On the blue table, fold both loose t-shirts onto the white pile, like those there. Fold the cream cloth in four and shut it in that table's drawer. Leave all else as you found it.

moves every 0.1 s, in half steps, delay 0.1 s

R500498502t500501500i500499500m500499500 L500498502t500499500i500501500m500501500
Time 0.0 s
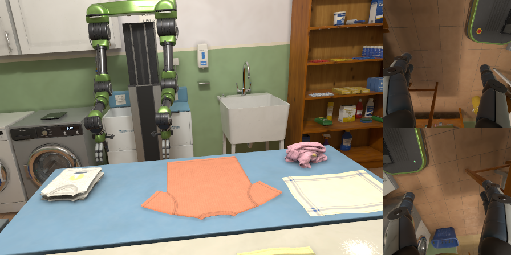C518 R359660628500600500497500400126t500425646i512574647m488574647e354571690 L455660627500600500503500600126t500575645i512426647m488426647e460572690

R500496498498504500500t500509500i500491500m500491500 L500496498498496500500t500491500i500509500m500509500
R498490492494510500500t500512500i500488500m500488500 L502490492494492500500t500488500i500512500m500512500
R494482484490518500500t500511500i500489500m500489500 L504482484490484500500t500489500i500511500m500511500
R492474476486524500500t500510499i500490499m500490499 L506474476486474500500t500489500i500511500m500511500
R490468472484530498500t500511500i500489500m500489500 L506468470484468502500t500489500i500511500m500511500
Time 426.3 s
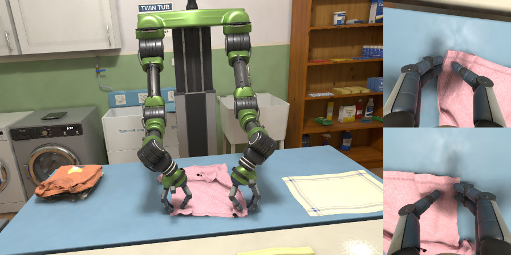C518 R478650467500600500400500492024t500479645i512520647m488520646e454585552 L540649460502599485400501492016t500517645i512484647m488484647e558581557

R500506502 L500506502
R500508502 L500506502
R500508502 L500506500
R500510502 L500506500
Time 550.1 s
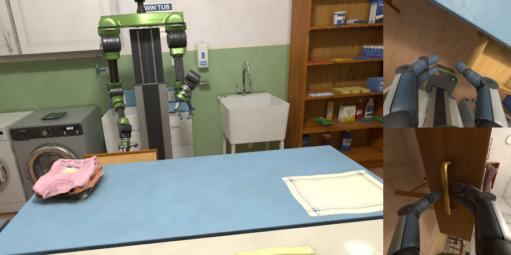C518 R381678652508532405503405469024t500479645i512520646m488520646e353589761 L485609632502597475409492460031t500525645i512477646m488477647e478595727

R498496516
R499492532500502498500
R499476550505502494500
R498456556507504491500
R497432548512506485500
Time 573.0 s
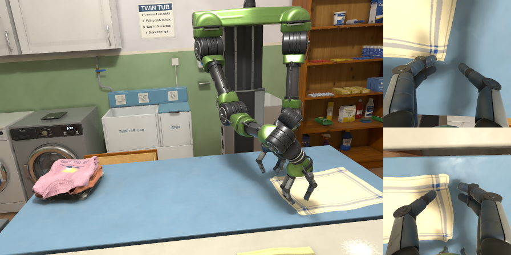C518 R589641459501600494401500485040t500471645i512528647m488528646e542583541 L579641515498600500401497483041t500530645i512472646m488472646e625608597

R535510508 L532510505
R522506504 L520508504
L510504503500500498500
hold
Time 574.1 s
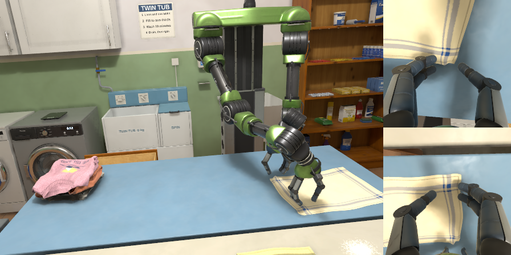C518 R594643460500600494401499485040t500471645i512528647m488528646e545582541 L583643516500600500401500483041t500530645i512472646m488472646e626608599

R498498502
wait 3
R500502502 L502504502
R500506502 L504508500
R502512500 L508514499
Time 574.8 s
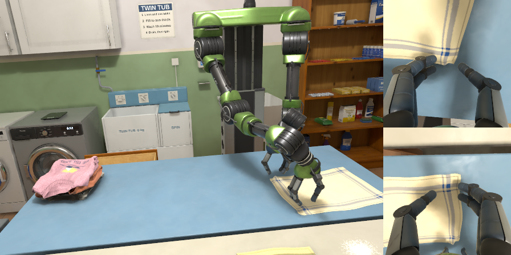C518 R593644460500600494401499485040t500471645i512528647m488528646e545582541 L584643516500600500401500483041t500530645i512472646m488472646e626608599

R502516500 L510518497500502500500
R502518498 L513520495
R502520500502500500500 L515522496
R502518500 L513520495
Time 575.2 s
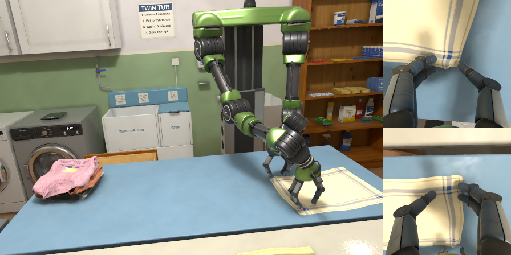C518 R594647459500600494401499485040t500471645i512528647m488528646e545580540 L585647515500600500401500484041t500530645i512472646m488472646e627608599

R502514500 L510516497500502500500
R500510500 L508512499
R500508502 L506508501
R500504502
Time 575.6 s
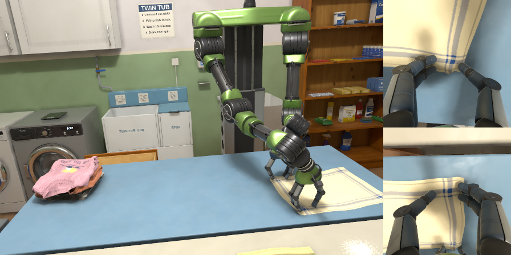C518 R594649459500600495401499485040t500471645i512528647m488528646e546579539 L587649514500600500401500484041t500530645i512472646m488472646e627608599

hold
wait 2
R500500502 L500500502
R500502502 L500504502
R500506502 L500506502
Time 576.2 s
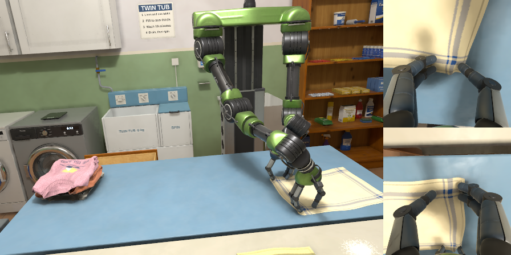C518 R594650459500600495401499485040t500471645i512528647m488528646e546579539 L587650514500600500401500484041t500530645i512472646m488472646e627608599

R498508502 L500508502
R498508502 L500508502
R498510502 L500506502
R500512502 L500506502
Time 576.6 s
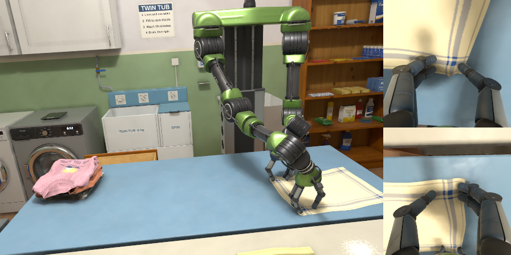C518 R594650459500600495401499485040t500471645i512528647m488528646e546578538 L587651514500600500401500485040t500529645i512472646m488472646e627608599

Lt500496500i500503500m500503500
R498510502m500500501 Lt500493498i500505499m500505499
L500506500500500500500i500506499
Rt500500501 Lt500496499
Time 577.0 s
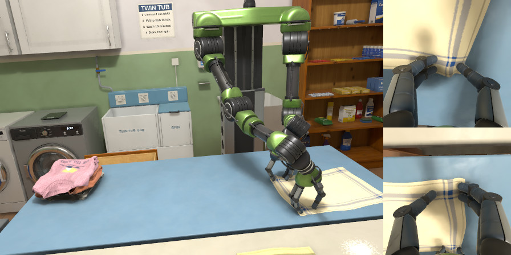C518 R594651459500600495401499485040t500471645i512528647m488528646e546578538 L587651514500600500401500485032t500524644i512475645m488475645e627608599

Lt500499501i500502501m500502501
Lt500501501i500500501m500500501
Rm500500502
Lt500501501m500500501
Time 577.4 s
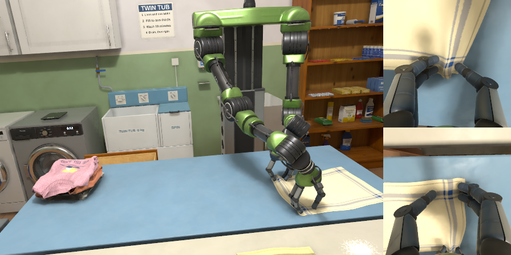C518 R594650459500600495401499485040t500471646i512528647m488527647e546578538 L587651514500600500401500485030t500523645i512477646m488476646e627608599

hold
Rm500501501 Lt500502501
R500510504t500506500i500495500m500495500 Lt500495499i500505499m500505499
R502508504 L502506502t500486495i500512497m500512497
R504508504i500495500 L504506502t500477490i500519494m500519494
R506508505t500506500i500495500m500495500 L506504503t500478490i500519494m500519494
R505506507t500505500i500495500m500495500 L506502503t500484493i500515495m500515495
